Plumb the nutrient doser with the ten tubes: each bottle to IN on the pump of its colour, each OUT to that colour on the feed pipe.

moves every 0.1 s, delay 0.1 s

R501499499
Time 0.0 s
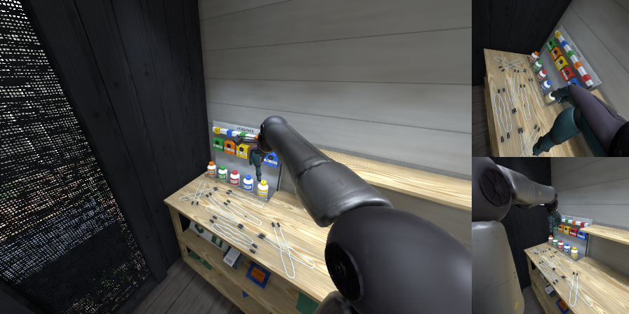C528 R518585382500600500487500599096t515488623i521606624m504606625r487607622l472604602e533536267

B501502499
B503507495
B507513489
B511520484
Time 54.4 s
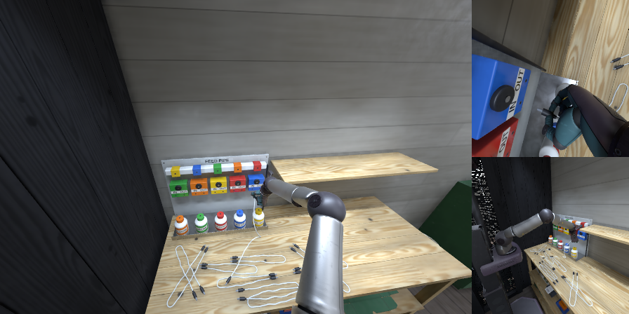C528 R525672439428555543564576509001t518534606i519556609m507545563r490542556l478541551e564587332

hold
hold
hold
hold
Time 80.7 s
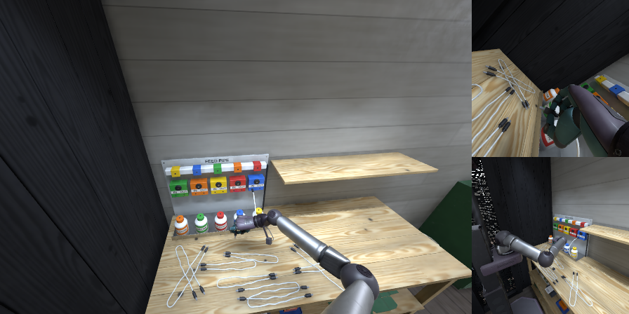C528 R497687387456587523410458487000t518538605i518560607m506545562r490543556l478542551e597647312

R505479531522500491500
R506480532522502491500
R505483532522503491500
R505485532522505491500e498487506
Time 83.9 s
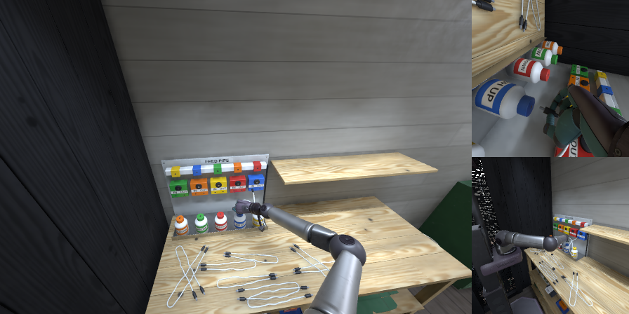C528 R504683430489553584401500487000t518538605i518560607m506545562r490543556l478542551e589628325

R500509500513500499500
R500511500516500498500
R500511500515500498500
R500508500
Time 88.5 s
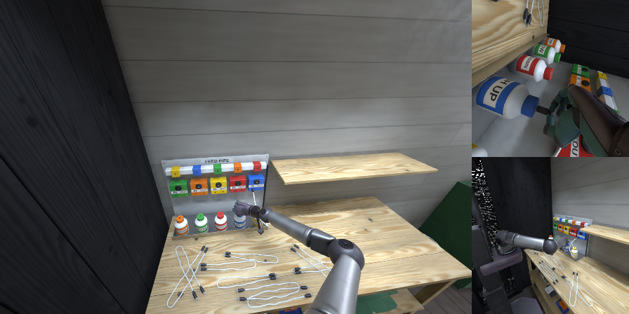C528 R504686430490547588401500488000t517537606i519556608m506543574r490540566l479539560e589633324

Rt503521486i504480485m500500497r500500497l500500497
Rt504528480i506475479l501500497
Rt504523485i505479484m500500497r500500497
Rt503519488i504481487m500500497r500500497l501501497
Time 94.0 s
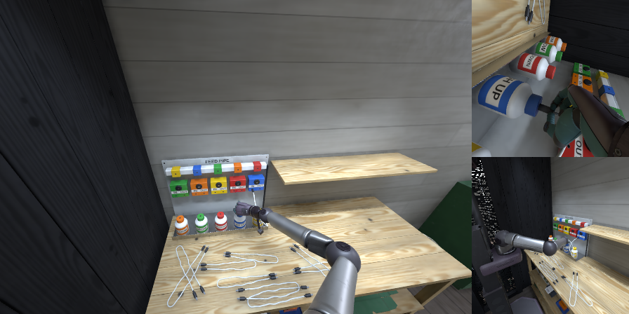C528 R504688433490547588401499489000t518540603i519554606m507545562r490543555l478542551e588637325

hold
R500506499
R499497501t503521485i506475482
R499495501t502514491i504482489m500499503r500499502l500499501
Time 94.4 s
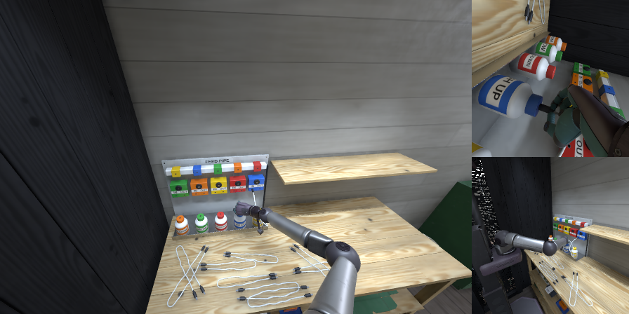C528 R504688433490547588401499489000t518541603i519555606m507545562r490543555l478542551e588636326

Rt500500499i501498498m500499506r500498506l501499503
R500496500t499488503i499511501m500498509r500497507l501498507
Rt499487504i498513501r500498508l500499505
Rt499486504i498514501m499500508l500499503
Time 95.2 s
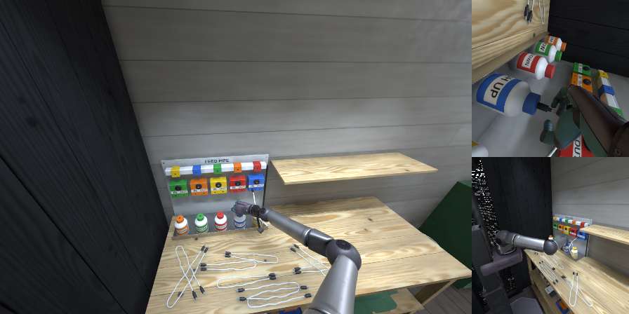C528 R504687433490547588401500488015t518526607i517568608m506543575r490540565l478539558e588635325

R501495487
R502491477m500502501
R502485469l501500501
R504475464m500500497
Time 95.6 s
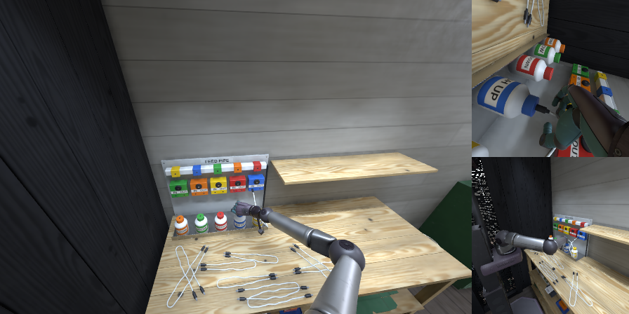C528 R504686429490547588401500488023t517521606i516573607m506544578r490540566l478539559e590632323

R504468465m500499497
R503474475
R501485486
Re503501497
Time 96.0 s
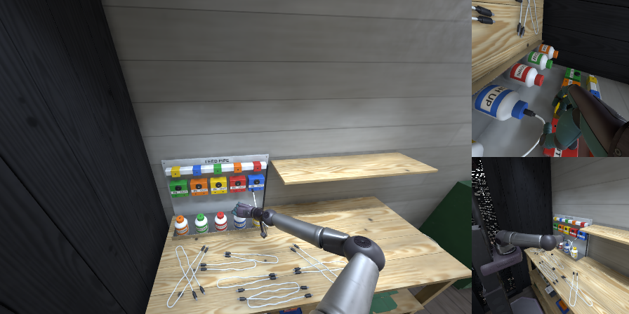C528 R506677419490547588401500489023t517521606i516573607m506544575r490540566l479539560e596619319

hold
hold
hold
R500498495499500501500t501505500i501495500e503507497
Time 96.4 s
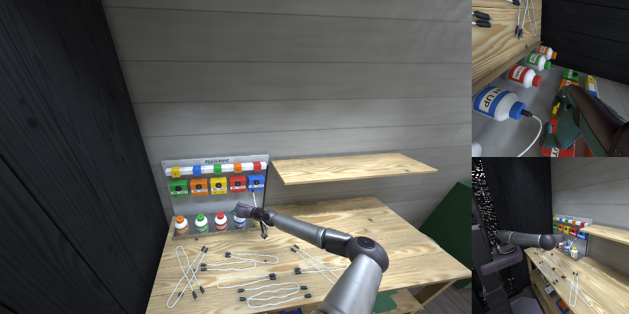C528 R506676417490547588401500488023t517521606i516573607m506544575r490540566l479539560e597620318

R499496482496503504500e503485495
R497494469493505507500
R493495464490508510500i500497500
R490498465487510512500t500501500
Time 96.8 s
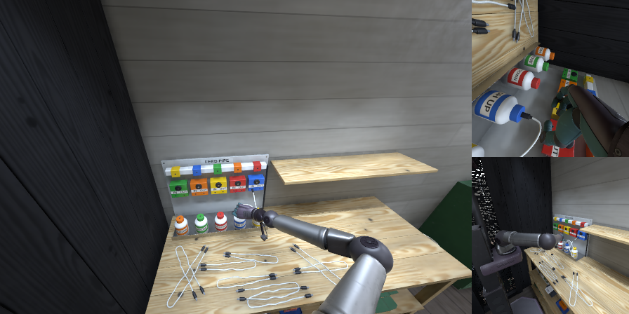C528 R505675413490550586400496491016t517525606i517569607m506544575r490540566l479539560e598615316

R488502470485512513500t500501500i500498500
R486505473485512513500t500501499i501496499m500500499
R484507475485512514500t500499500i500499500
R482508476486512514500t500503499i500497499
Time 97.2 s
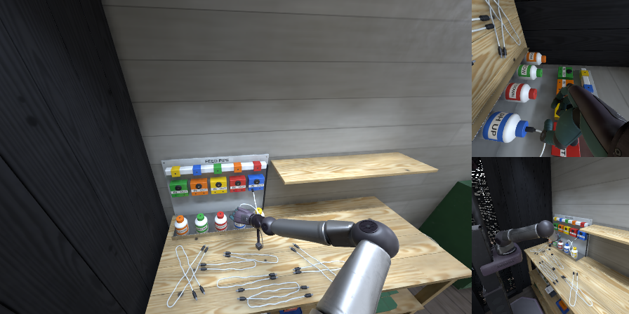C528 R502675402492562578402481505013t517527606i517566607m506544574r490540566l479539560e593598317

R481509477486512514500t500501501i500501501
R480511479486512514500m500500501
R480512480486512514500i500502501
R480513482486512515500t500499500
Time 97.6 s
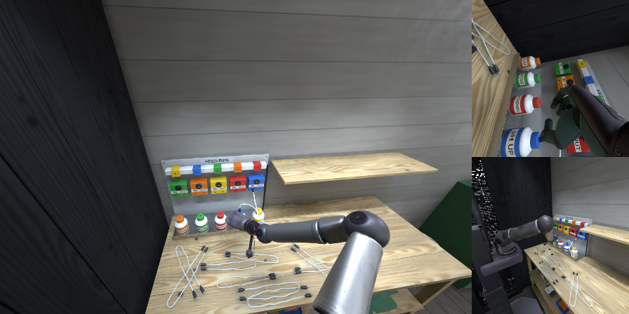C528 R496679394491573568408468523012t517528606i518566608m506543574r490540566l479539560e587594321

R479514482487512515500
R479515484487512515500
R478515484487512515500
R479516485487512515500
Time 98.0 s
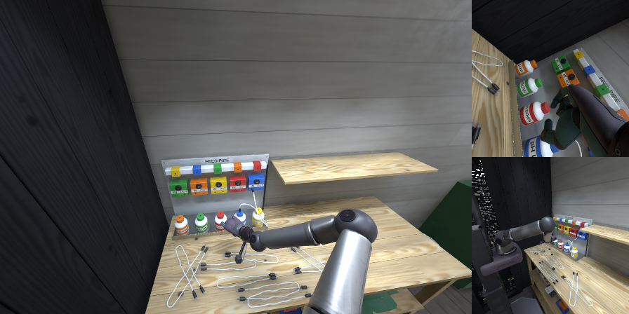C528 R489684388487581558419458541013t517527606i518567608m506544575r490540566l479539560e584597325

R478516486487512515500
R479517487488512515500
R479518487488512516500
R479519488488512516500
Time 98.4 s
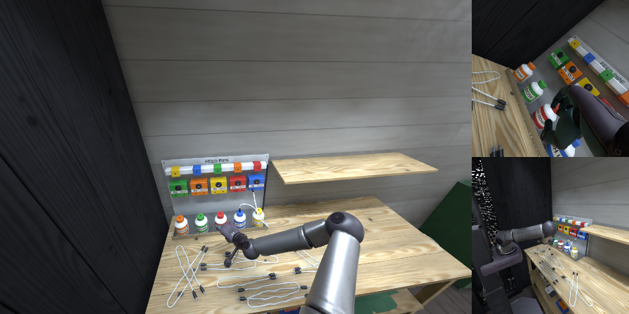C528 R481690383479586547434452558013t517527606i518567608m506544575r490540566l479539560e582606329

R480520488488512516500e497546507
R480520489488512516500
R480521489489512516500
R481521490489512516500
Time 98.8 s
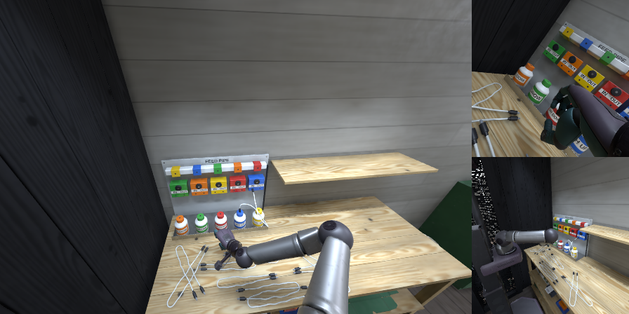C528 R474697379469587538453451573013t517527606i518567608m506544575r490540566l479539560e581620332

R481523491489512516500
R482524491489512516500e494554495
R483525492489512517500
R485527492490512516500
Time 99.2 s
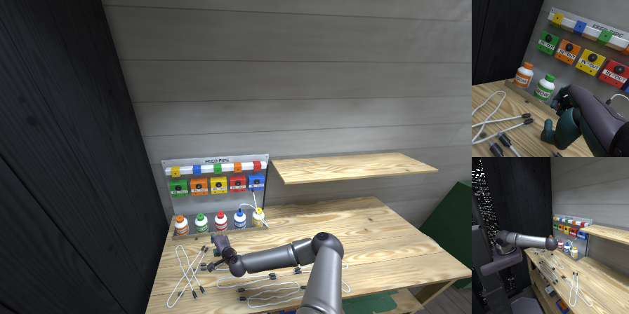C528 R467704376458585532473454585013t517527606i518567608m506544575r490540566l479539560e579637332

R486533493491511515500e486541495
R488535494493509512500e481527501
R492526495e485513504
R497513498498503504500
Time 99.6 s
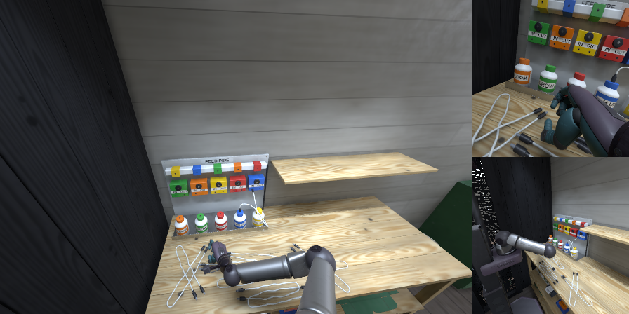C528 R461714374447580529492461592013t517527606i518567608m506544575r490540566l479539560e575652330

hold
hold
hold
R496512499e488498507
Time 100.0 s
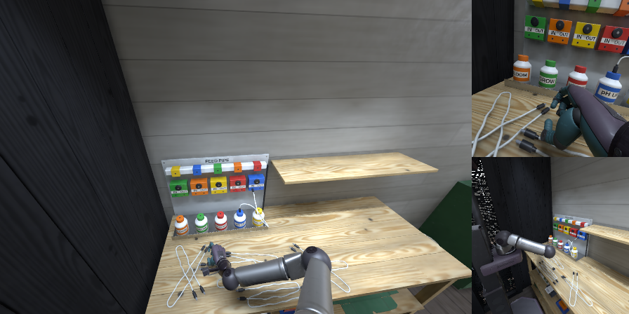C528 R460718374445578529496463593013t517527606i518567608m506544575r490540566l479539560e573653330

R492525500500501500500e478503510
R491528500e478505509
R495522498e482503507
R499512490e488496507
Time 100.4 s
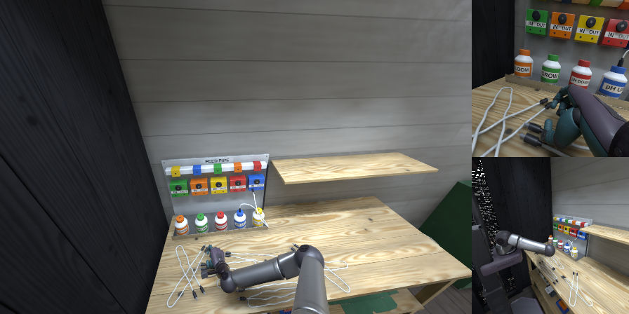C528 R458725374445578529496463593013t517527606i518567608m506544575r490540566l479539560e568654333

R501505481
R501502475
R501499474
R501492480
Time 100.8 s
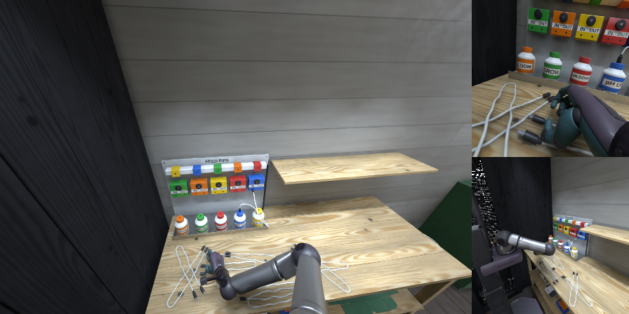C528 R458727368445579529496463593012t518528606i518567608m506544575r490540566l479539560e565653334

R501486489499500500500
R502486498493500499500
R503491503486500499500
R504496506481500499500e505472507
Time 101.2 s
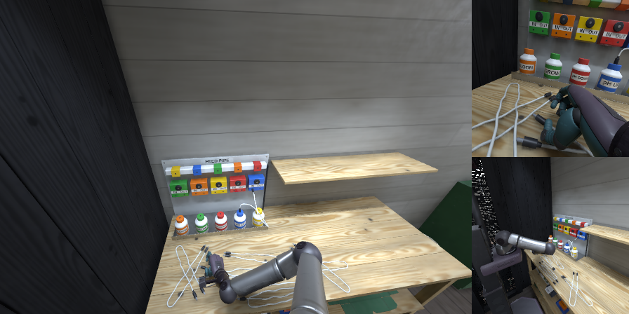C528 R458724365446580526496467594013t518527606i518567608m506544575r490540566l479539560e566652335

R504497506479500499500e503469508
R504498506478500499500
R504497505479500499500
R503497504485500500500
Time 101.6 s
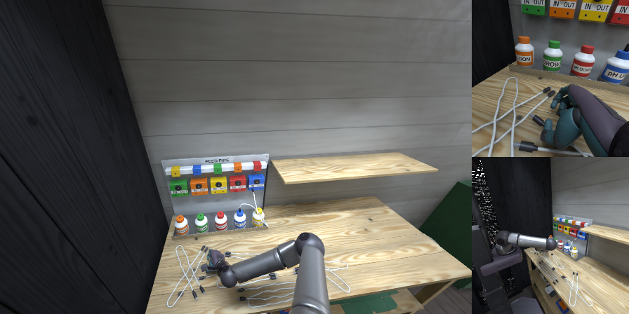C528 R460723366447585506496490599013t518527606i518567608m506544575r490540566l479539560e567642337

hold
hold
hold
hold
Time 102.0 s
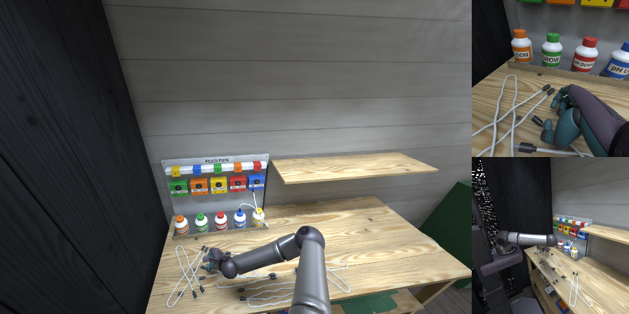C528 R460723367447585498496500600013t518527606i518567608m506544575r490540566l479539560e566634339

R495505495500508500500
R490510491500515500500
R486514488500521500500
R486514488501522500500e472540500
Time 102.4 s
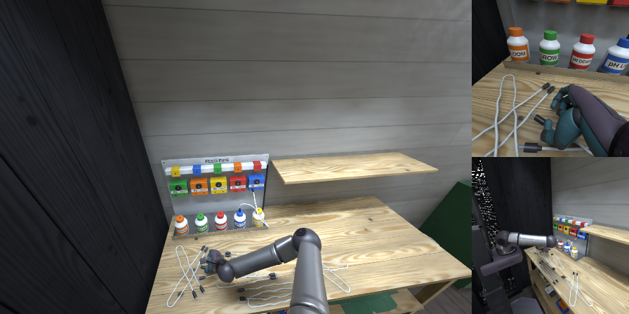C528 R458725366447585503506501600013t518527606i518567608m506544575r490540566l479539560e564638339

R489515491501516500500e477534498
R493514495
R497511499
R499508499
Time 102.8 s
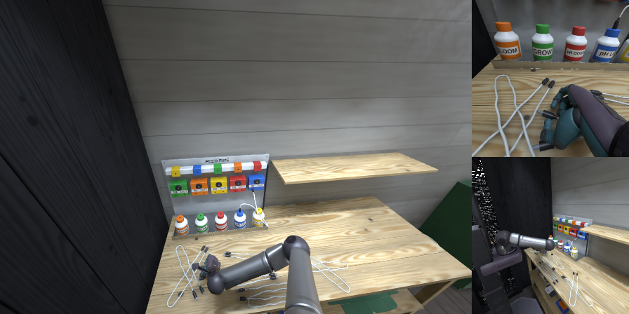C528 R455729364448585512523500597012t519528606i518567608m506544575r490540566l479539560e557649339

Rt498499500
hold
hold
Rt500504500i500495500
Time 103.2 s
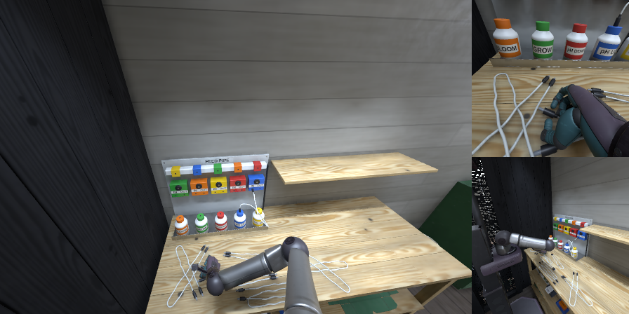C528 R454731364448585512523500597013t518527606i518567608m506544575r490540566l479539560e555650339

hold
Rt500504500i500495500
Rt500503500i501495500
Ri501495500
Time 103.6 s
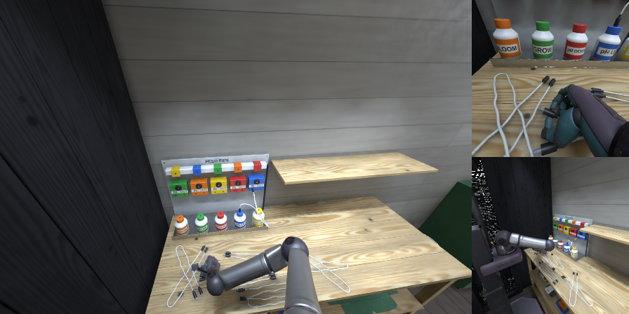C528 R454731364448585512523500597007t518531606i518562608m506543575r490540566l479539560e555650339

Rt500498500i501495500
Ri499500500
Rt500507497i501492496m500500498r500500499l500500499
Rt502517493i503486491m500500497r500500497l500500497
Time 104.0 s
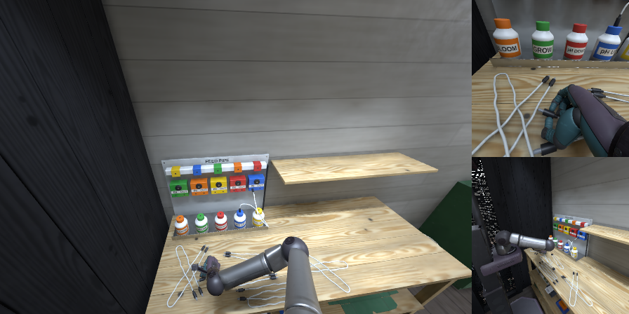C528 R454731364448585512523500597005t518530606i518558608m506543575r490540566l479539560e555650339

Rt502522488i504481487m500500497
R501496499t502517491i504484490m500500497r500500497
R501490499t501514493i503486492m500500497r500500497l501500498
R501479499m500500497r500500497l501501498
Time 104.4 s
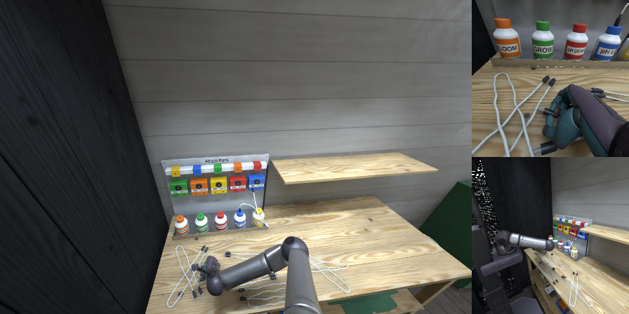C528 R454731363448585512523500597001t518535605i519557607m506544571r490540563l479540557e556650339

R501467500t501510496i502489495m500500497r500500497l501501498e505481504
R500466499t501509496i502490495m500500497r500500497l500500498e505481504
Rm500500497l500500498
R501489499m500500497r500501497l500500498
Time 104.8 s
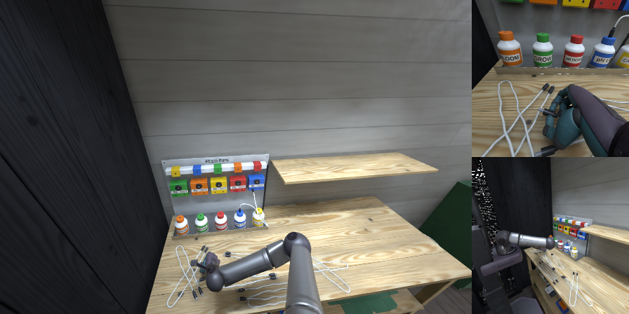C528 R454721364448585512523500597001t518534606i518557608m506544567r490540559l479540554e557645340

hold
Rm500501498l500501498
hold
R501496500t501511494i502488493m500501498r499501499
R507477501499501500500t502514492i503485491
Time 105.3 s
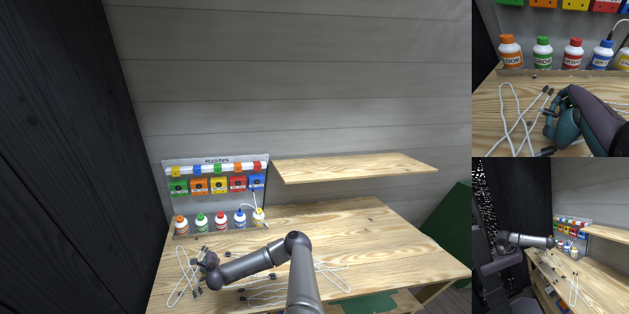C528 R454720364448585512523500597001t518534606i519557608m506544564r491541557l479541551e557643340

R513456503497503500500t502515492r499502499e517469501
R518439504496505501500t502516492i503484490e521460499
R520433504496508501500e524460497
R521432504496509501500t502519490i504481488e523460495
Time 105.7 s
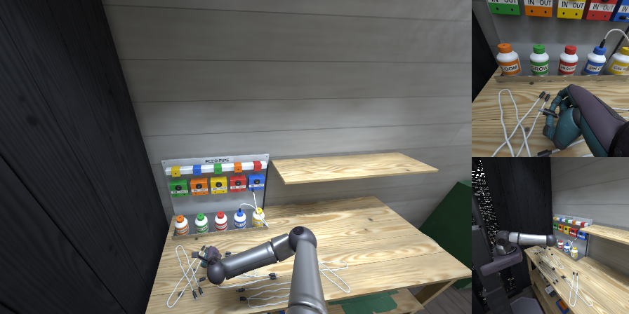C528 R458709365448585512526502597001t518535605i519557608m506545563r490542556l478541551e562636341

R522432504496510501500t503522487i504479485
R522432504496510501500t504525484i504477482
R522432504496510502500t505527481i506475479e520460489
R523432504496510502500t506529478i507473476e519464487
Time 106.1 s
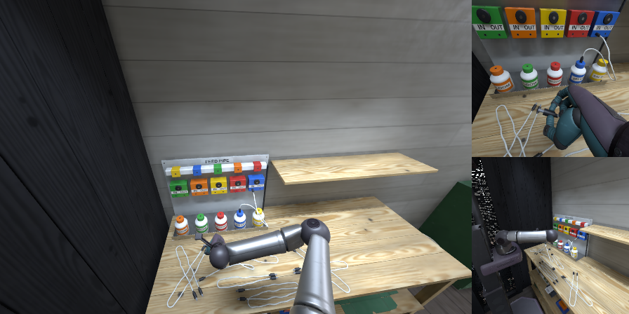C528 R465686366448585514537507593001t517535606i519557608m506545562r490542556l478541551e569622339

R523433504496510502500t506530477i507472475e521465485
R524433505496510502500e518465484
R524434505496510502500e517466483
R525433505496510502500e515470483
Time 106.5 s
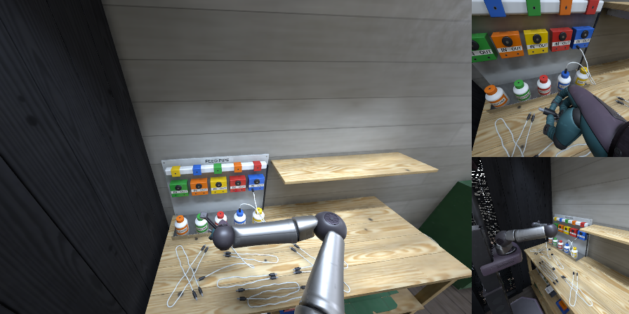C528 R472663368448584516547512587000t517536605i518558608m506545562r490542556l478541551e576609334

R525433505496510502500e514472483
R525433505497510502500e512473483
R524433505497510503500e510473483
R523433504497510503500e507473484
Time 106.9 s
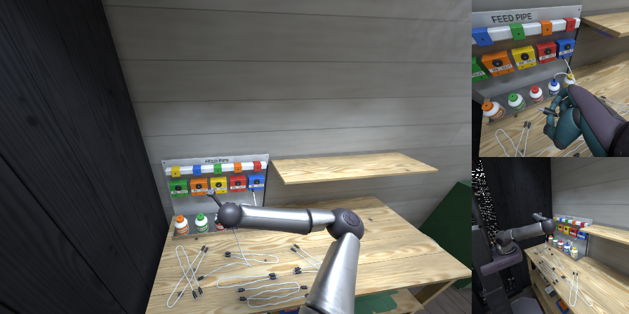C528 R481641371448584518557517580000t517537605i518558608m506545562r490542556l478541551e581599328

R521432503497510503500e503474486
R514431501497510503500
R503433497497510503500
R483443490497510503500e472452491
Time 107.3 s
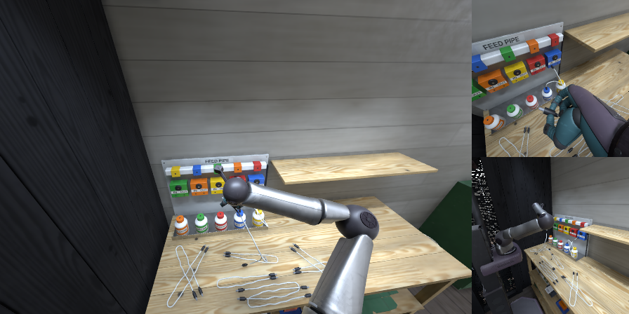C528 R488618373448583522565522572000t517537605i518558608m506545562r490542556l478541551e582590323

R462457483497510503500e457450496
R445475479497510503500
R439490481497511503500
R447501499497511503500
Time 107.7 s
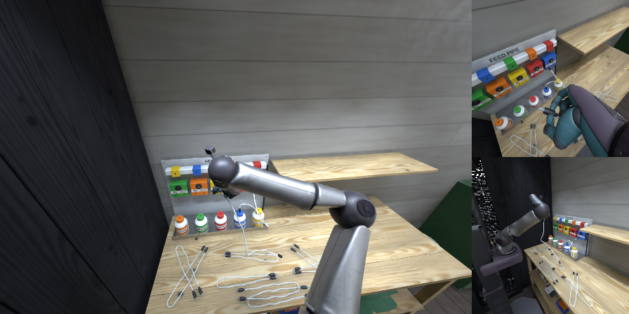C528 R478602369448582525572527563000t517537605i518558608m506545562r490542556l478541551e570575322

R463506519498510504500t505525482i507472478r500501499l500501499
R491508539498510504500t504522486i506475482m500501499r500501498
R516508550498510504500t503518489i505478485m500501498
R534510554498510504500t503514492i504482489r500501499
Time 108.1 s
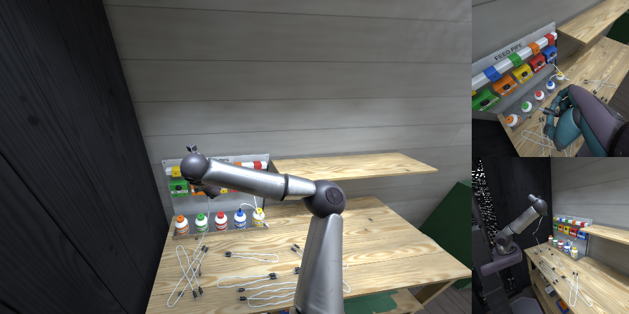C528 R464603373448580529578532553000t518536605i518558608m506545562r490543555l478542550e556571326

R542513554498510504500t502513493i503483490m500499500e519519507
R545518550498510504500m500500501r500500501e521521506
R546525547498511504500e522523506
R546532541499511504500
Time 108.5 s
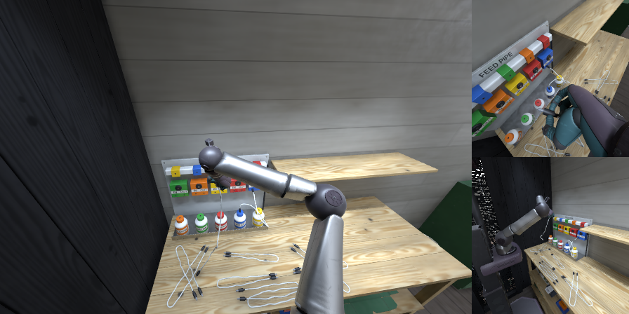C528 R476608391448579532583537543001t517535606i519557608m506545561r490544555l478542550e560577328

R545538537499511504500
R542545531499510504500
R537551527499510504500
R530557522499510504500
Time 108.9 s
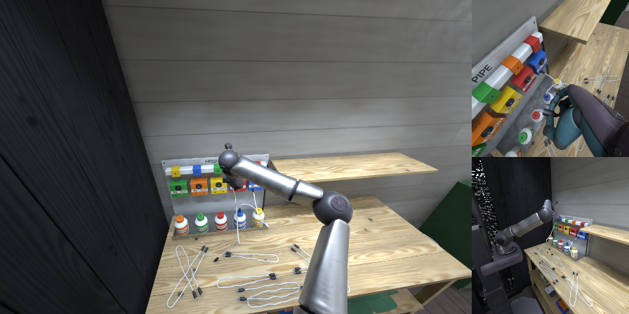C528 R490620405449577537585542531001t517535606i520557608m506546562r490543555l478542550e568585329

R522562519499511504500t503515492m500499501l500500501e511533508
R513566515499511504500t504517491i503483488e506536511
R507568513499510504500t503515492i502484489
R501568514499509504500
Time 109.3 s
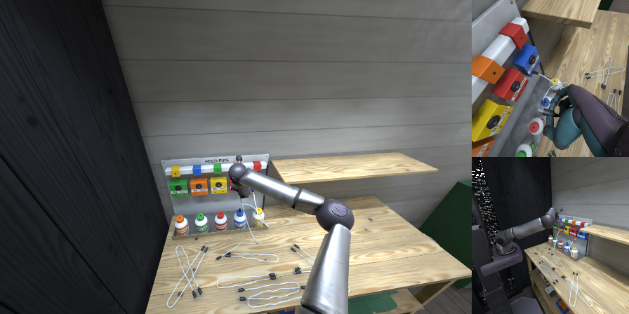C528 R499640412450575542586546520001t517535606i519557608m506545563r490543556l478542551e572595332

R497566518500508503500i504484490
R494558530500506502500i503484490
R493549541t503518490i504481487e470534520
R492534553t503521487i505479484
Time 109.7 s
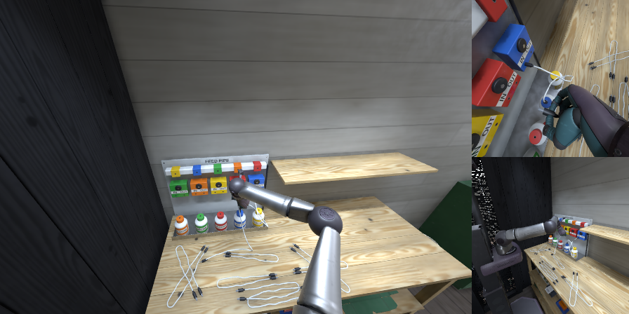C528 R498663419451574546586550512001t518535606i518557608m506545563r490543556l478542551e569607337

R493522557t504524485i506477482
R495509543t504527482i506474479
R497503523t505529479i507473476
Rt505530477i507472474
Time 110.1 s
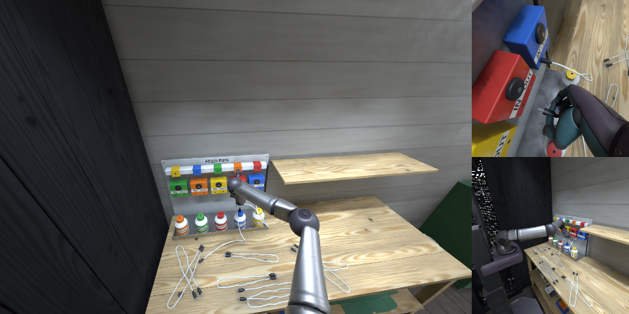C528 R496673437451574547586550511001t518535605i519557608m506545563r490543556l478542551e557615342

Rt505527481i507474478m500501499l501500499
Rt504523485i506476482m500501498r500501498l500500498
Rt503519489i505479485l500501498
Rt503515492i504482489
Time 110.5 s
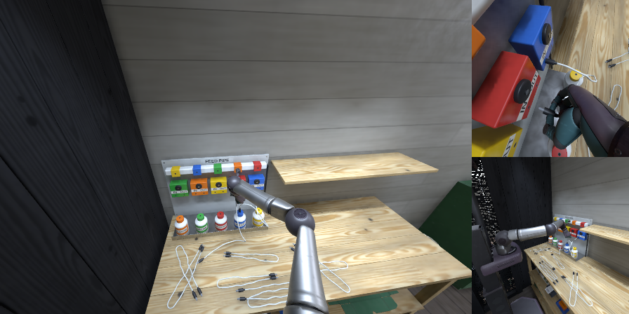C528 R496673439451574547586550511000t518536605i518557608m506545562r490543555l478542550e555616343

Rt502514493i503484490l500500501
Rm500500501r500500501l501499501
hold
hold
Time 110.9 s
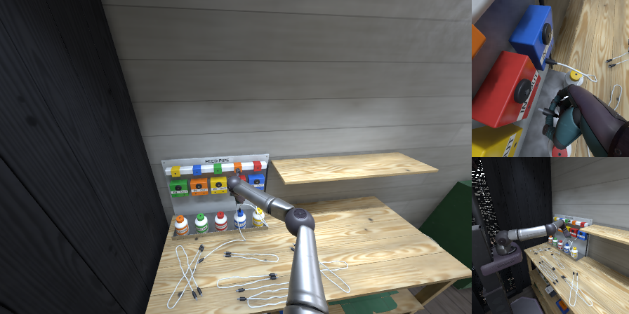C528 R496673439451574547586550511001t518535606i519557608m506546561r490544554l477543550e555616343

R499499504498500500500
R498500508496500500500t502513493i502485490l500500501
R496501511495501499500t503512494i502486491
R496502511494501499500t503511495i502487492
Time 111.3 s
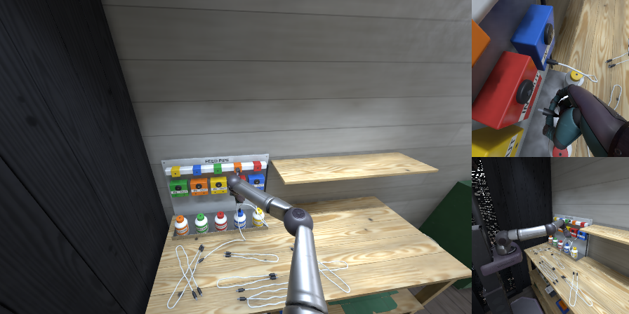C528 R495673440451574546586550510001t518535606i519557608m506546562r490544555l478542550e553616344

R496501509t502511495m500499501
R498500507t501511495i502488493
R500499505t501510495
R500498504
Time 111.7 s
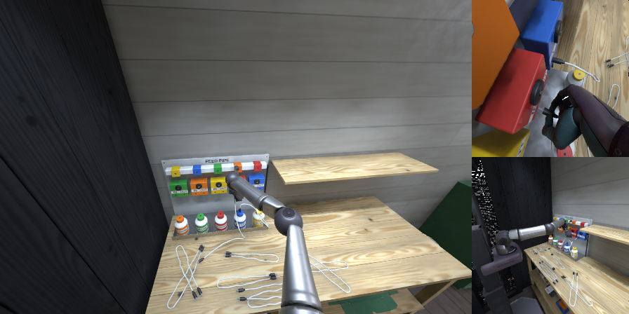C528 R494674444452577542586550507001t519535606i519557608m506545563r490544555l478542551e545617345

R501498503500501500500
R501497502
R501496501499502500500
R501495501499502500500t506512494i495488491r500499500
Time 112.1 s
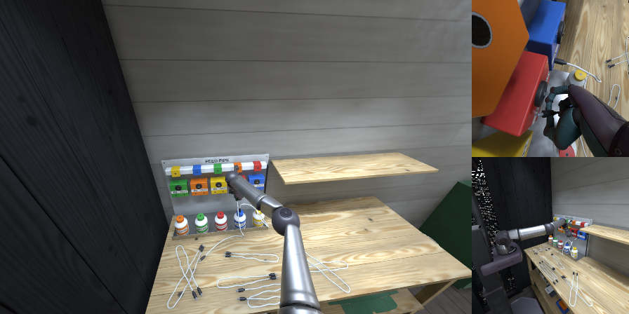C528 R494673445453577542586550506000t516535606i527555608m506545563r490544555l478542551e543617346

R501495501499502500500t506514493i495486489
R502495502499503500500t507516491i497483487
R502497503498504500500t508519490
R501499504498504499500t508521488i504481487
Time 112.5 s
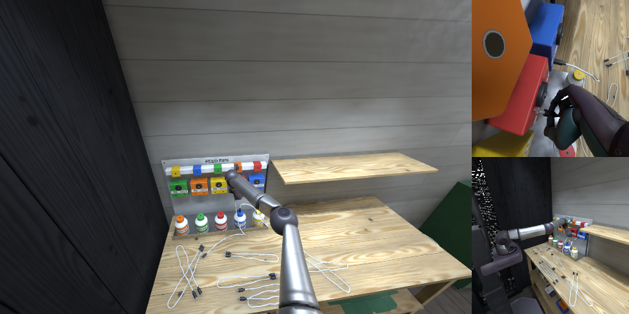C528 R494672445454578542587550503001t515535606i519557608m506545563r490543556l478542551e541617346

R501499504498503499500t508521487i504480486
R501499505
hold
Rt509521488
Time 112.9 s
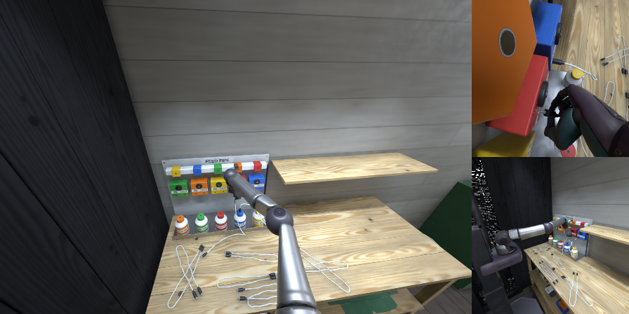C528 R494672446456579542587549499000t515535605i519557608m506545563r490543556l478542551e538617347

hold
hold
hold
hold
